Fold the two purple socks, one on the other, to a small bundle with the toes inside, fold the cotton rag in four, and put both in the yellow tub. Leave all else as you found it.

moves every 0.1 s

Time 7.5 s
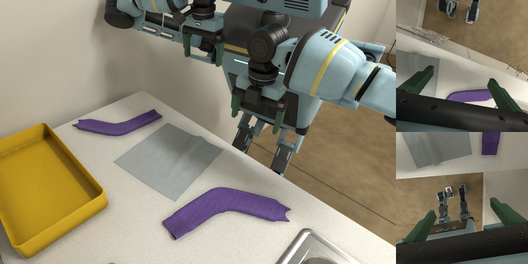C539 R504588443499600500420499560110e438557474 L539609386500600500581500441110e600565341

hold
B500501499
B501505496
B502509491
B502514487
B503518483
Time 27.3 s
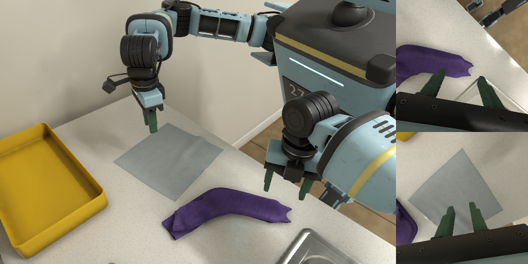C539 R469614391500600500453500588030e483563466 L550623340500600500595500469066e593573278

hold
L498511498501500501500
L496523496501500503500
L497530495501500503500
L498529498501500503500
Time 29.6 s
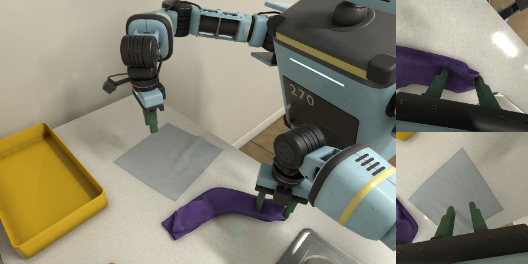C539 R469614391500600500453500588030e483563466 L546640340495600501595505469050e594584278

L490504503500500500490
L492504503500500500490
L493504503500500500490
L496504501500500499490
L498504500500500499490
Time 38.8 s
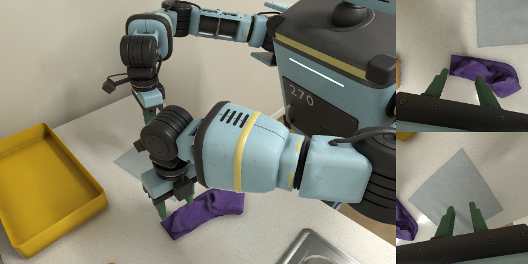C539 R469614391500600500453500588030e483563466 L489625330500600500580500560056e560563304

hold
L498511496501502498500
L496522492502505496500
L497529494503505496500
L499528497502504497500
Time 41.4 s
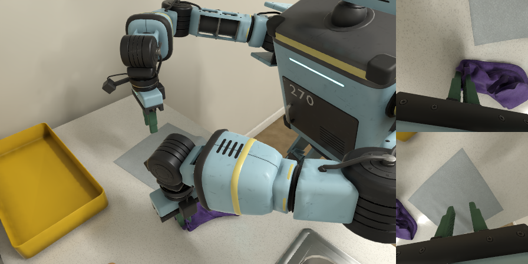C539 R469614391500600500453500588030e483563466 L493640331505600504584494554006e560571302

L504493502499503503500
L508482504498506507500e513482487
L510475505497508511500
L513475506497510513500
L517481508496510514500
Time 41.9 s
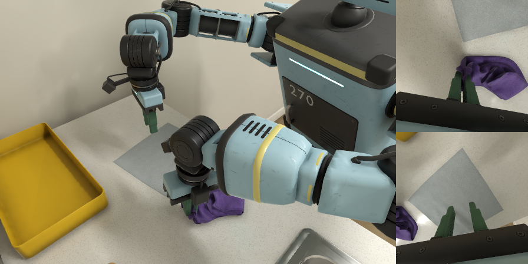C539 R469614391500600500453500588030e483563466 L497631334490600500590509543006e567564296

L521488508496510514500
L524495508495510514500
L525500508494510514500
L525506507493510513500
L524510506493510512500
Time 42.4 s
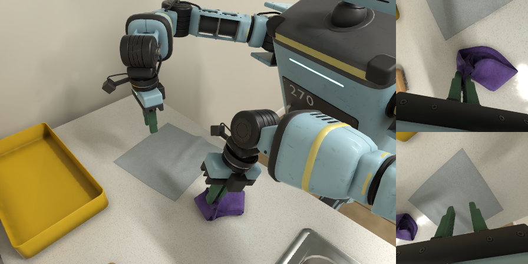C539 R469614391500600500453500588030e483563466 L510629338464593495590537523006e580560286

L521514504495508509500
L517515503497505507500
L510510502
hold
hold
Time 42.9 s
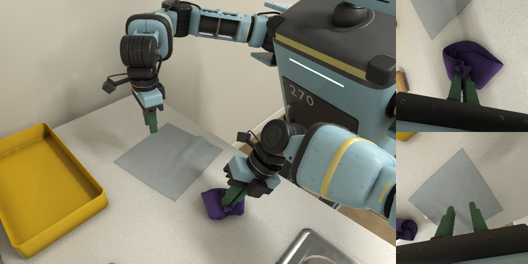C539 R469614391500600500453500588030e483563466 L518634340453588493587547513006e584564283

hold
L500502500500500500520
L501503500
L507502501500500496500
L513500502501500493500e500492502
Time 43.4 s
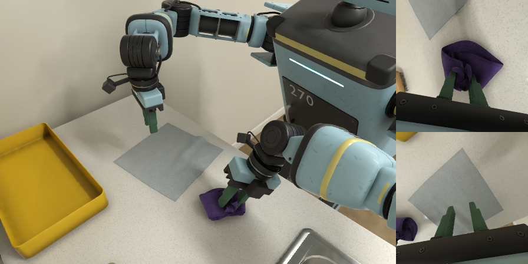C539 R469614391500600500453500588030e483563466 L519635340456589493588545513026e584564283

L516498503501500491500
R500501501500501500503 L516496502501500491500
R501503509500509500500 L505483501502499494500
R503505518500518500503 L493470502503495496507
R505507524500524500500 L485472517505485495500
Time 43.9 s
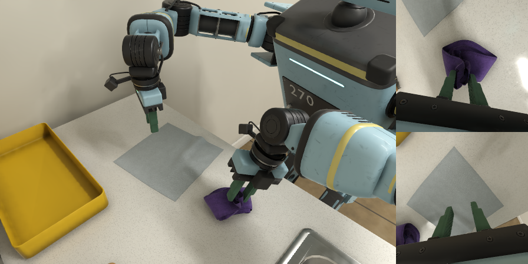C539 R469615394500600500465500594036e483563470 L523627341467594495593533518032e585558284

R505509527500527500504 L483481535508476493506e465487526
R504509528500528500500 L487493548509471492500e458493533
R504508528500528500500 L493500553509470491504e458496538
R506508527500528499500 L496504555508470491500e459501542
R506508527500528499500 L496504555506469492500e463503543
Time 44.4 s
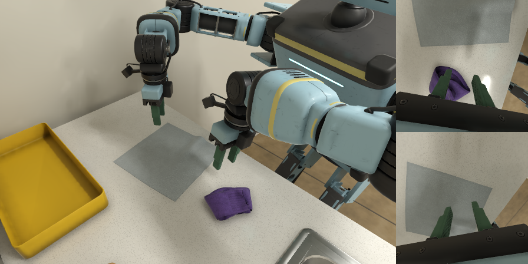C539 R472620409500600500518500598040e485565485 L517623366484599497574513566042e563554303

R505508528500528500500 L496504555505469491500e467503545
R504509527500527500503 L496504553504471491500
R504508523500522500500 L497504547503476493500
R504505518500516499500 L498503537502483495500
R503503510501508499500 L499501520501491498500
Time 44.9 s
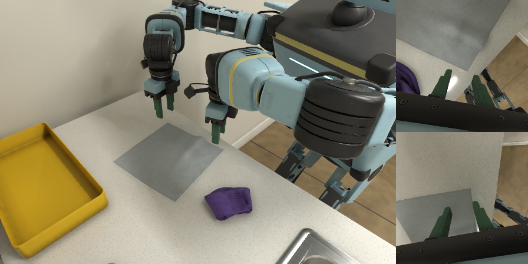C539 R475624423500600500558500581043e490567498 L515625392500600500535500594042e549557326

R501501503501502500500
hold
hold
R499511501500501500500 L497511497500502500500
R499523501500503500500 L495522495500503500500
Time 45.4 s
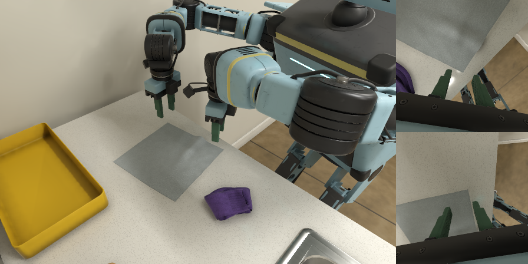C539 R475626423500600500560500580043e490568499 L514627393500600500533500594042e549558327

R499529500500503500500e499508500 L496529496
R499528499500502500500 L498528498500502500500
R500523500 L500524499
R499516500 L500517500
R500509501 L500509500
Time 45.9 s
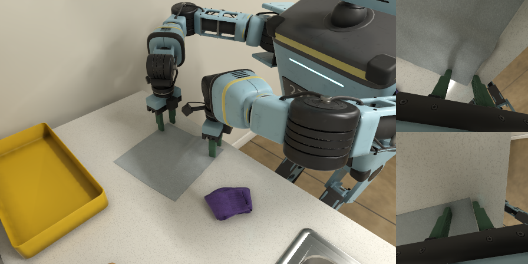C539 R475639424501600501563499578043e489573498 L513640392500600500536500593042e547565327

R500503500499500500488 L500503500500500500490
R498502498 L499503498
R497502497500500500490 L499503496500500500490
R497502496501500500490 L498503495500500500490
R496502495501500500490 L498503495500500499490
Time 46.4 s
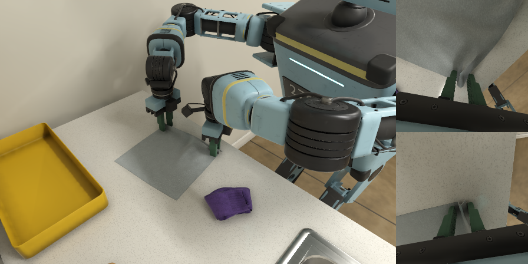C539 R474639422500600500563500577021e489573497 L513640391500600500536501593022e548565326

R496502496500500500490 L498503494500500499490
R496502496500500500490 L498503494500500500493
R497502496500500499495 L498503494500500500494
R497502496500500499495 L498503494
hold
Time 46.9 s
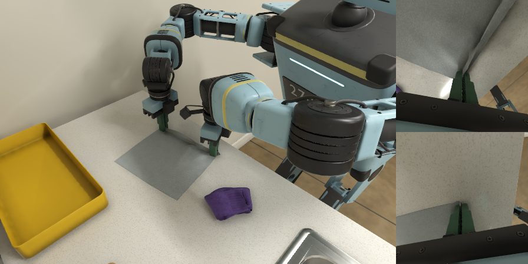C539 R472639420500600500563500577003e488573495 L512640389500600500537500593003e548566324

R499502499 L499503497
hold
hold
hold
R497486497501499499500 L495488497501499499500
R495470493502499499500 L491473494502499498500
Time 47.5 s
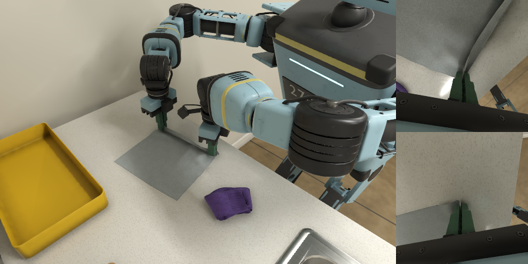C539 R471635419501600501563499578003e487572494 L510637388501600501536499593003e549565324

R491461487503499498500 L488463489503498498500
R488463482504499497500e494482474 L488464483503498498500
R483468475503499497500e493483465 L484469476504498498500
R480476471503499498500e494487461 L480477472504498497500
R477487468504499498500e495493454 L478487468503498497500
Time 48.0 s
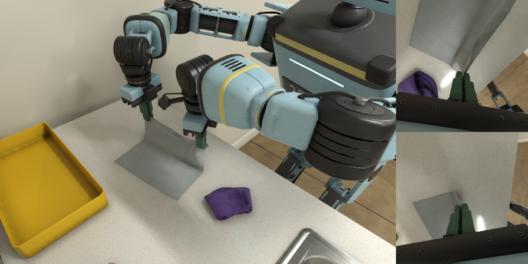C539 R462618407505600507561491579003e484564479 L502620376505600507532491594003e552560318

R475497466504499497500e497498449 L477497466503498497500
R476510466504499497500 L477509467504499497500
R477519468503499498500 L478517469504499498500
R480528473503498498500 L481525473503498498500
R484534479503499498500 L485531479503498498500
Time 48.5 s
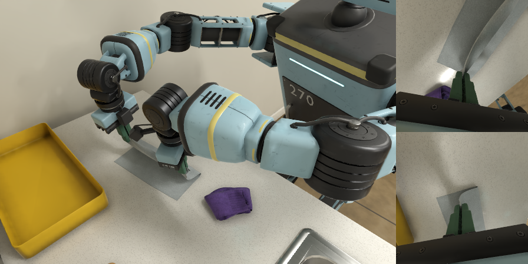C539 R450627390511598514559482579003e484568450 L490629359510598514528483594003e552567315

R488534485502499499500 L489531485
R491529489 L492526488501499500500
R495516494 L496515494
R499506498
hold
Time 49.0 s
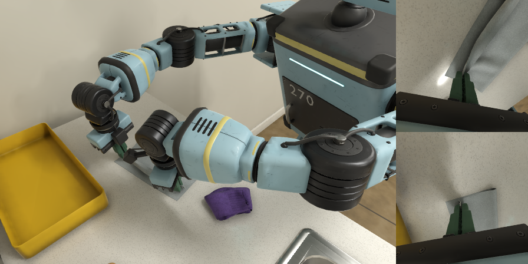C539 R447636386512598515558481579003e487575439 L488638355511598516527482594003e551574316

hold
hold
R500502500500500500523 L499502499500500500523
R499504499500500501500 L498504498499500500500
R494504492496500503500 L494504492495500503500
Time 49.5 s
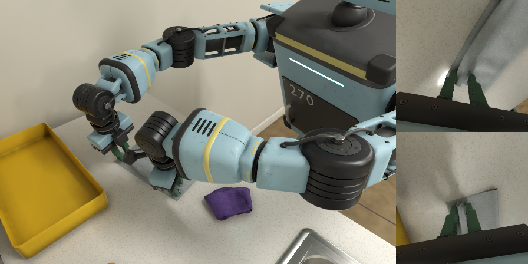C539 R446637385511598514558482579024e487575439 L487639354510598514527483595026e551575316

R488502484491500506500 L489502485491500506500
R485501480489500508500 L487501480489500507500
R486500481490500508500 L488499481489500507500
R492496488494500505500 L494486491493500505500
R497490496 L503471501
